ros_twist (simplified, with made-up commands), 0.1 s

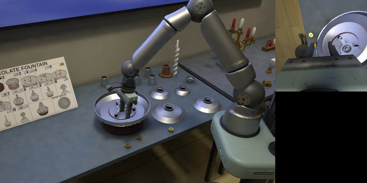R 537 -94 158, 12 6 -99, 51 -86 0, 48. Base. Camera 476 828 874, 0 -84 -54, -100 -1 1

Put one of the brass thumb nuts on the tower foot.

twist: {linear: {x: -0.018, y: 0.074, z: -0.003}, angular: {x: -0.11, y: 0.09, z: 1.25}}
gripper: {position: 0.048}
cmd_vel: {linear: {x: 0.000, y: 0.000}, angular: {z: 0.00}}
